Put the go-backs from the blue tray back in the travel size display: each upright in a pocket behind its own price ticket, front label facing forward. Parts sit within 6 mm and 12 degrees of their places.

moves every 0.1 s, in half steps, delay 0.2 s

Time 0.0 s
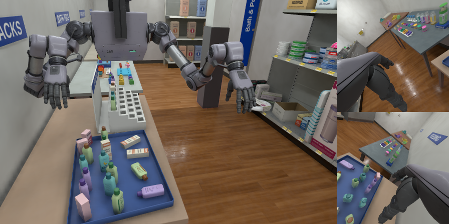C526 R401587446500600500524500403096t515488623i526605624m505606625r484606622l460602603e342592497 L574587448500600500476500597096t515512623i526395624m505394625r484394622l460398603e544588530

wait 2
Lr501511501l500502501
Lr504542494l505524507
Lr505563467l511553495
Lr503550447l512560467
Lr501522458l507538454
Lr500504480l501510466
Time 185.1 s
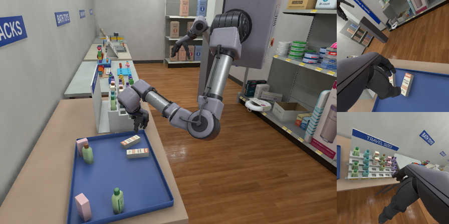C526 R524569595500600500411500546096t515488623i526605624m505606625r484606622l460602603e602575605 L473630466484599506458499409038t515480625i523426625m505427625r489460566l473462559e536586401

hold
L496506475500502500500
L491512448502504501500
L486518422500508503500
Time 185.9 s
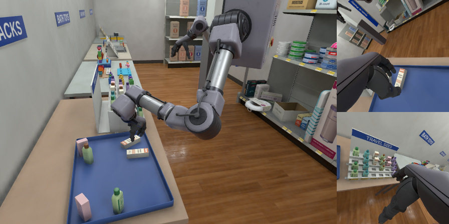C526 R524569595500600500411500547096t515488623i526605624m505606625r484606622l460602603e602574605 L470635448483598509452500412038t515480625i523426625m505427625r489460566l473462559e531569383

L478528382502512501500
L478528382502512501500
L478528382500512503500
L482528394500510503500
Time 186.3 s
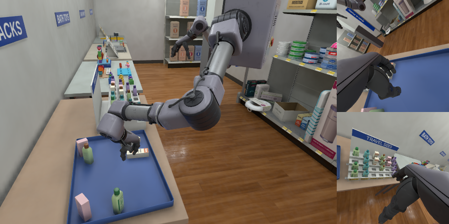C526 R524569595500600500411500547096t515488623i526605624m505606625r484606622l460602603e602574605 L465641422482598512445500416038t515480625i523426625m505427625r489460566l473462559e526558377

L484528408500508503500
L489528432502506501500
L492528457500506500500
L499520482
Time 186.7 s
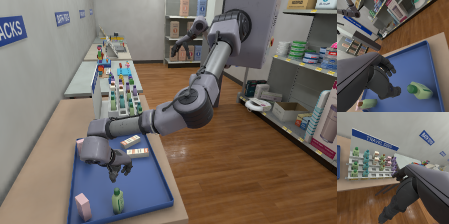C526 R524569595500600500411500547096t515488623i526605624m505606625r484606622l460602603e602575605 L461647401481597515440500420038t515480625i523426625m505427625r489460566l473462559e523560380

L500508497
hold
hold
hold
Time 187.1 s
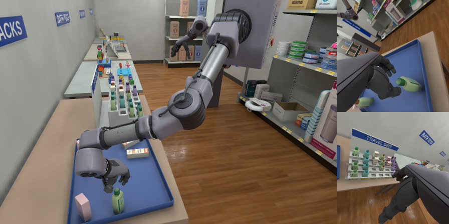C526 R524569595500600500411500547096t515488623i526605624m505606625r484606622l460602603e602575605 L460650395481597516438501422038t515480625i523426625m505427625r489460566l473462559e520564384

hold
L499500502
hold
hold
hold
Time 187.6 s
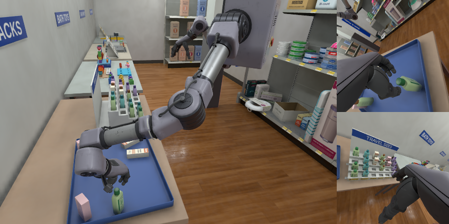C526 R524569595500600500411500547096t515488623i526605624m505606625r484606622l460602603e601575605 L460650395481597515438500422038t515480625i523426625m505427625r489460566l473462559e520564384

L502514501500498500500t500496500i500503500m500504500
L502526501t500494500i500505500m500505500
L500530503500498500500m500505500
L500522500t500495500i500505500m500505500
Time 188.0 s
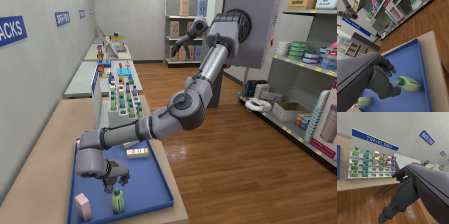C526 R524569595500600500411500547096t515488623i526605624m505606625r484606622l460602603e601575605 L460652396481597515439500421035t515478625i523428625m505429625r489460566l473462559e519565385

L500514500t500495500i500504500m500505500
L500504500t500495500i500505500m500505500
Lt500495500i500505500m500505500
Lt500495500i500505500m500505500
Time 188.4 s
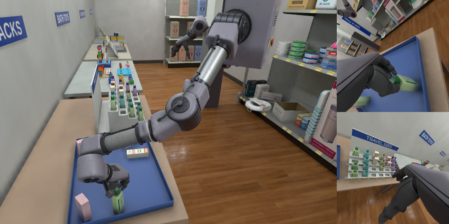C526 R524569595500600500411500547096t515488623i526605624m505606625r484606622l460602603e601575605 L460657396481597515439500421021t515471625i522434625m505436625r489460566l473462559e518569389

Lt500500499i500505500m500505500
Lt500497499i500501500m500501499
Lt501492498i500502499m500502499r500500499l500500499
Lt501486497i500503499m500503498r500500497l500500497
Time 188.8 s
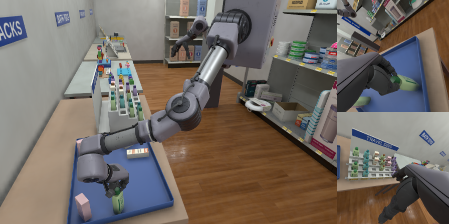C526 R524569595500600500411500547096t515488623i526605624m505606625r484606622l460602603e601575605 L460656396481597515439500421016t515471625i522438626m505440626r489460566l473462559e518569389

Lt501487496i500505498m500505498
L500496500i499506498m500506497r500500497
L500474500t501489497i499507498r500500497l500500498
L498448506l500500498
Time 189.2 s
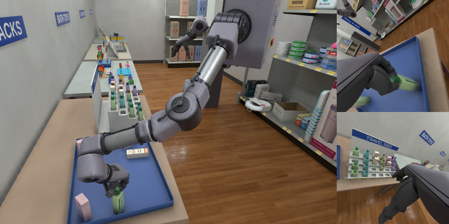C526 R524569595500600500411500547096t515488623i526605624m505606625r484606622l460602603e602575605 L460656396481597515439500421014t515467624i522437625m505439625r489460563l473462557e518569389

L500430527499498502500m500506498r500500497l500500498
L501428558500494500500l500499498
L502448594501490498500r500499497l500499498
L502470621504488498500
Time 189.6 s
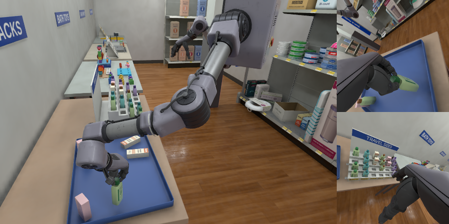C526 R524569595500600500411500547096t515488623i526605624m505606625r484606622l460602603e602575605 L460645400480597513440499420014t515468624i522438625m505439625r489460560l473462554e522560380

L502484634504488498500r500499498l500499498
L501484633501488498500
L501484633501486498500r500499498
L499484632503486500500
